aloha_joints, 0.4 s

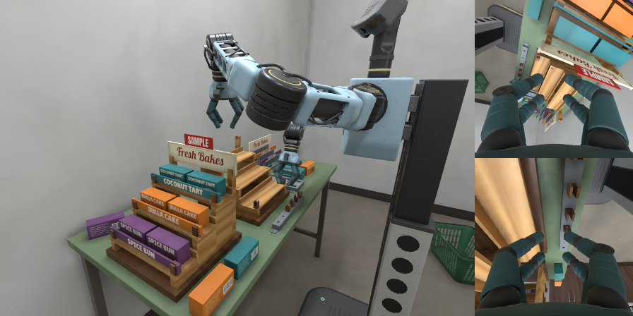R joints 90 34 -120 120 76 -43 -90, 342 -19 109, -1 36 -93, -100 1 2, 28, tips 19 -22 132, 19 23 131, -19 22 131, -19 -22 131. L joints 103 70 -77 106 109 -100 -117, 443 282 407, 9 -23 -97, 93 37 -1, 30, tips 19 23 131, 19 -23 131, -19 -23 131, -19 23 131. Torso joints 763. Base. Camera 6 907 532, 51 -80 -31, -85 -53 0
[1.789, 1.217, -1.339, 1.845, 1.897, -1.751, -2.045, 0.27, 0.019, 0.023, 0.131, 0.019, -0.023, 0.131, -0.019, -0.023, 0.131, -0.019, 0.023, 0.131, 1.579, 0.593, -2.096, 2.090, 1.322, -0.754, -1.579, 0.26, 0.019, -0.022, 0.132, 0.019, 0.023, 0.131, -0.019, 0.022, 0.131, -0.019, -0.022, 0.131, 0.763, 0.000, 0.000, 0.000]

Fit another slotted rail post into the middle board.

[1.789, 1.216, -1.339, 1.845, 1.898, -1.751, -2.045, 0.27, 0.019, 0.023, 0.131, 0.019, -0.024, 0.131, -0.019, -0.023, 0.131, -0.019, 0.023, 0.131, 1.421, 0.428, -2.072, 2.056, 1.028, -0.718, -1.298, 0.25, 0.019, -0.022, 0.131, 0.019, 0.023, 0.131, -0.019, 0.022, 0.131, -0.019, -0.022, 0.131, 0.763, 0.000, 0.000, 0.000]
